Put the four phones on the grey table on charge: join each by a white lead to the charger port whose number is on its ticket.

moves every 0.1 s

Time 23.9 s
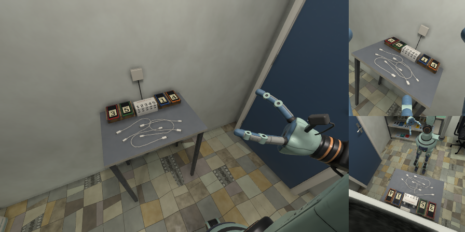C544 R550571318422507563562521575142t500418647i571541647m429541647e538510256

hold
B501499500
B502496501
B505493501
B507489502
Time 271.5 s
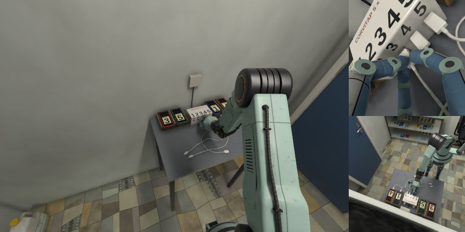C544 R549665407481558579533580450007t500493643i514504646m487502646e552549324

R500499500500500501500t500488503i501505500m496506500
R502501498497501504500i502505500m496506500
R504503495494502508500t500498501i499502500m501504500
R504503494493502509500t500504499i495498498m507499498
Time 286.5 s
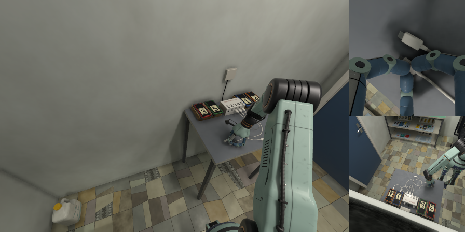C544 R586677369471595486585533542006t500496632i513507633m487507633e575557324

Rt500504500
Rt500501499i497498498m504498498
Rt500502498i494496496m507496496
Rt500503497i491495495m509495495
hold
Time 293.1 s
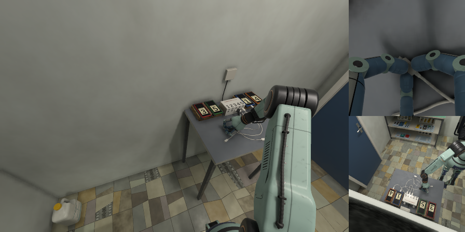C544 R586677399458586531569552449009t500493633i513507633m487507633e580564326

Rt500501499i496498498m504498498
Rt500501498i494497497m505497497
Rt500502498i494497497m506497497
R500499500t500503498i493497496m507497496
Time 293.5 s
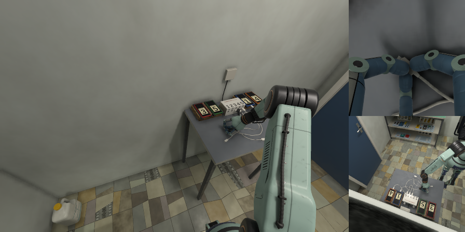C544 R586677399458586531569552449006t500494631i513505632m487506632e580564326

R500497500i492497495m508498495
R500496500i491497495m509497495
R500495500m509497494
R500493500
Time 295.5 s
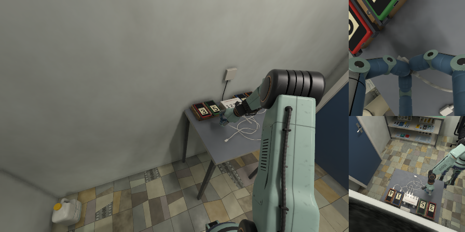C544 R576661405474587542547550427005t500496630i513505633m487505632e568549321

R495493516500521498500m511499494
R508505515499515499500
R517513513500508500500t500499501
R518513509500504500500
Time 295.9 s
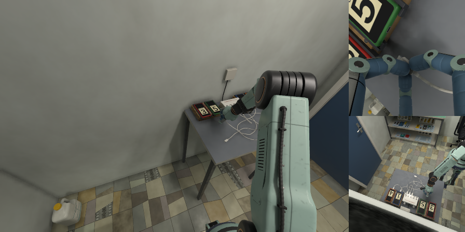C544 R580664411483587546533549419006t500495631i513505633m487505633e566551323

R513509505500503500500
R506504503
Ri489500493m511499493
R500500500
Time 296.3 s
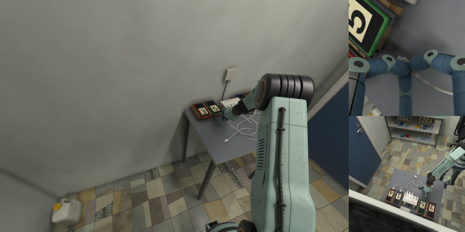C544 R583666413484587546531549418006t500495631i513505633m487505632e568554324

hold
R500500501
R499500505
R497501509t500499501
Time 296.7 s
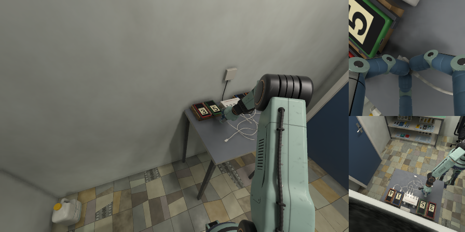C544 R582666414484587546531549418006t500495631i513505632m487505632e568554325

R495501513501499500500
R495501516
R496501513
R497500509
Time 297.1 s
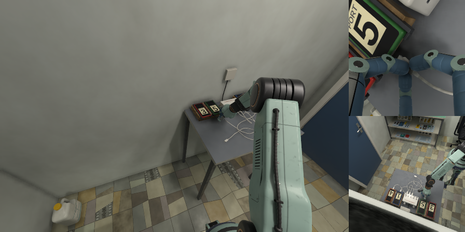C544 R581666420483587547532549419006t500494632i513505632m487505632e567558327

R498500505
hold
hold
hold
R499500501
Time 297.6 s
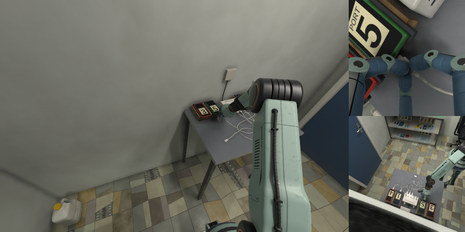C544 R580666421483587547532550419006t500494632i513505632m487505632e567559328

hold
R499501501
R499500502
R499500502m511500493
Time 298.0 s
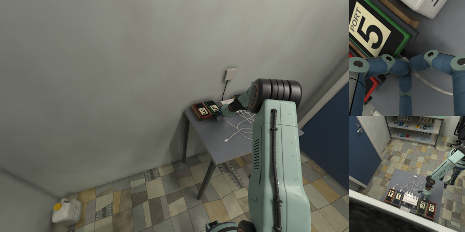C544 R580666421483587547532550419006t500494632i513505632m487505632e567559328

R499500502
R499500502
R499500502t500503497i492497495m509497495
R499500502t500499498i495498496m506498496
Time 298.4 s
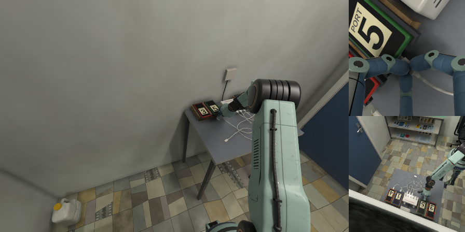C544 R580666422483587547532549419006t500495631i513506632m487506632e566559328

Rt500491500i500501499m500501499
R499500503t500485502i504504500m496504500
Ri505505501
Rt500493501m496504501
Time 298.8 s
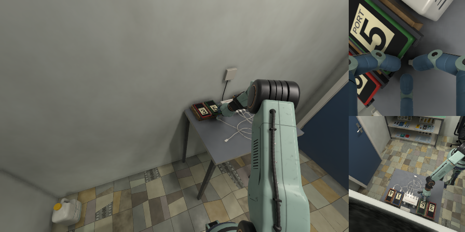C544 R579666423483587547532549419021t500482632i516509632m484509632e566560328

R500499501501500500500m498502501
R500498499504500502500
R501499497508501504500
R502500494509501504500
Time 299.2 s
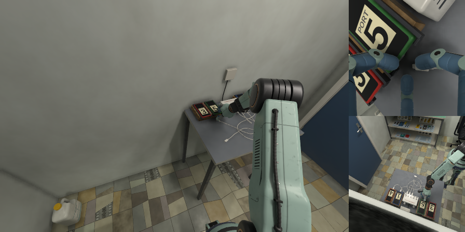C544 R579666422481582554529557423024t500480632i518510633m483510633e567559328

R503501492508501504500
R504501492508502504500
R503501492509502505500
R503501492511501505500
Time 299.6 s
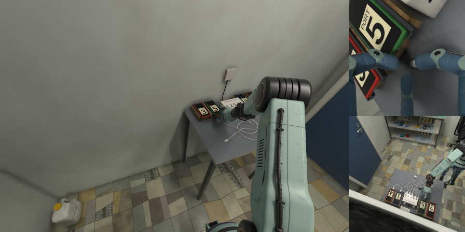C544 R580666419477573564524568431024t500480632i518510633m483510633e569557326

R503501492511502504500
R502500495507501503500
hold
hold
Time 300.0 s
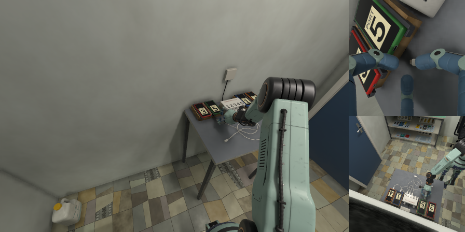C544 R581666417476566571521575437024t500480632i518510633m483510633e571557325

hold
R501499497
R503497494
R504493490500501500500
R504492487
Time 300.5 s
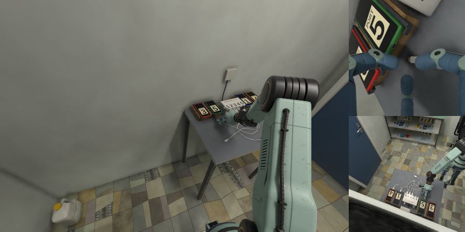C544 R582664415476566571520575437024t500480632i518510633m483510633e572554324

R504493488500500499500
R503495492
hold
hold
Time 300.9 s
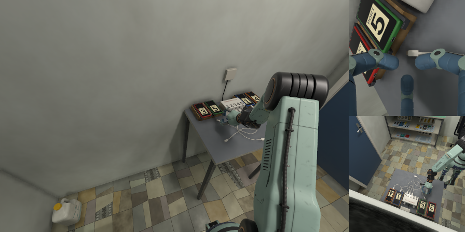C544 R583662411477567571521575437024t500480632i518510633m483510633e572551322

R500500500
hold
Rt500504501i496498500m504498500
R500501500499497500500t500503499i497498498m503498498
R501502501499494499500t500503500i496498500m503498500
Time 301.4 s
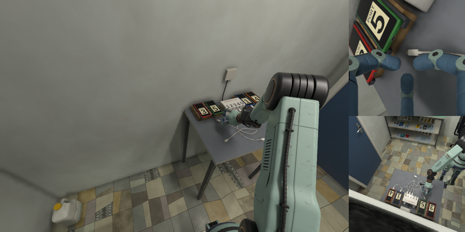C544 R583662411475567570523574437018t500483632i515509632m485509632e572552322

R502504503497490499500t500502499i498499499m502498499
R501506504496486498500t500499501i501500501m499500501
R501507505496483498500t500501499i498499498m503498498
R502506505495483498500t500499500i500500501m501500500
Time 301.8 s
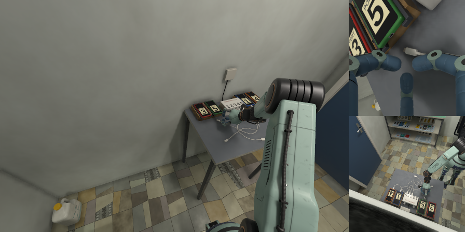C544 R583665413463572559539570439016t500484632i514508632m487508632e576557324

R502506504495483497500t500502499i497498498m503498498
R502507504496483497500t500504498i495497497m505497497
R501507504496483496500t500500501i500500501m499501501
R501507505497483496500i502501502
